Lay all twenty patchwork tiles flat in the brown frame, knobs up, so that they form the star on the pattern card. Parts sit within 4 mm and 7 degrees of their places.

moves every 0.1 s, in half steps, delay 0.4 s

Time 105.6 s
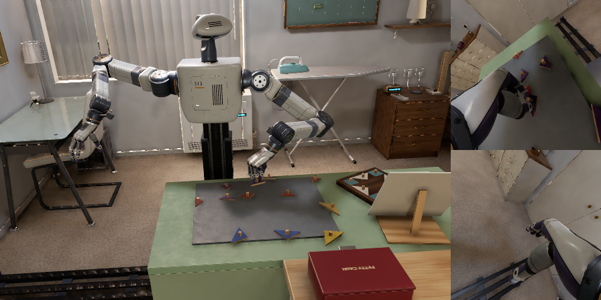C524 R344666616500600500433500426096t515488623i521606624m504606625r487607622l472604602e346592713 L526689591499600500596501529001t515466624i516442626m506456571r490460563l479460557e603653657

L565500491500460500500
L565500493500460500500
L567500495500460500500e503492550
L565502496500460497500e494508549
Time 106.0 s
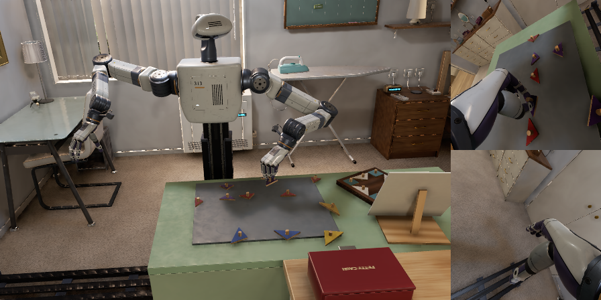C524 R344666616500600500433500426096t515488623i521606624m504606625r487607622l472604602e346592713 L538688589499600500585500552001t515466624i516442626m506456571r490460563l479460557e607647665

L565502496500460497500
L567500498501458499500
L566500500500460500500
L566500500500460500500
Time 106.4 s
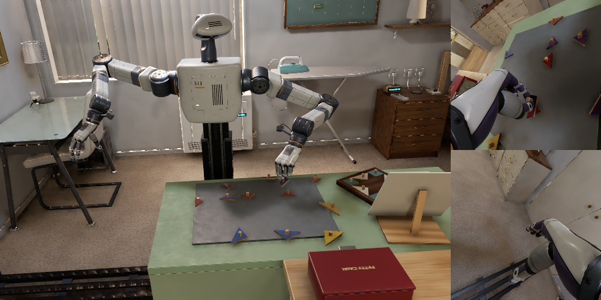C524 R344666616500600500433500426096t515488623i521606624m504606625r487607622l472604602e346592713 L552688587499600500565501576001t515466624i516442626m506456571r490460563l479460557e609643677

L565500502500460497500
L566500503501460499500
L566500503501460499500
L566500503500460500500
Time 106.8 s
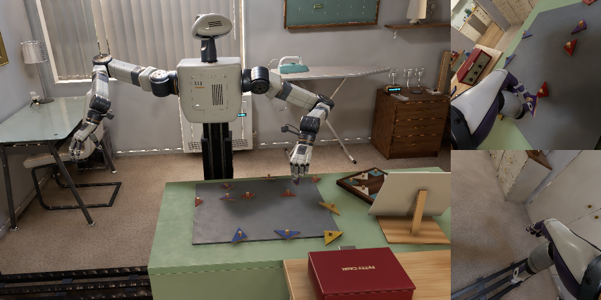C524 R344666616500600500433500426096t515488623i521606624m504606625r487607622l472604602e345592713 L566688587499600500541500591001t515466624i516442626m506456571r490460563l479460557e606647686

L565500505499460499500
L565502508500460497500
L566500509501460499500
L565500510501460499500
